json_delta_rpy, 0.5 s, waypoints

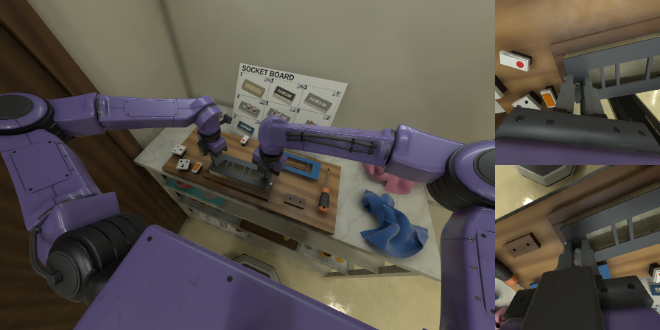R 423 79 83, 0 0 -100, 20 98 0, 16. L 424 277 82, -1 0 -100, -40 -92 0, 16. Base. Head 22 55. Camera 117 27 585, 53 21 -82, 37 -93 0

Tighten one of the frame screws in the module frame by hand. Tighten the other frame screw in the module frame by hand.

{"right": {"position": {"x": 0.3, "y": 0.4, "z": 0.2}, "rotation": {"roll": 0.0, "pitch": -0.4, "yaw": 75.7}}, "left": {"position": {"x": -0.3, "y": 0.2, "z": 0.8}, "rotation": {"roll": 0.0, "pitch": -0.5, "yaw": 76.0}}}
